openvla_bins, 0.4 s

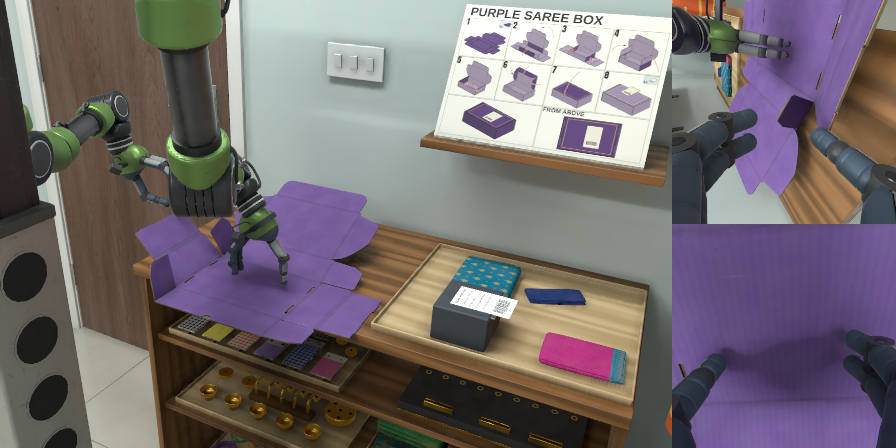R -170 107 1422, -2 91 41, -91 -19 37, 99, tips 0 -58 146, 12 58 147, -12 58 147. L -393 -75 1507, 77 63 2, -56 68 48, 45, tips 0 31 145, 12 -30 147, -12 -30 147. Base. Camera 715, 3 -91 -41

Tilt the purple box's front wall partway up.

112 136 85 123 135 149 152 128 137 128 128 118 128 128 117 128 159 134 112 115 129 163 175 128 148 129 128 108 128 128 108 128 128 128 128
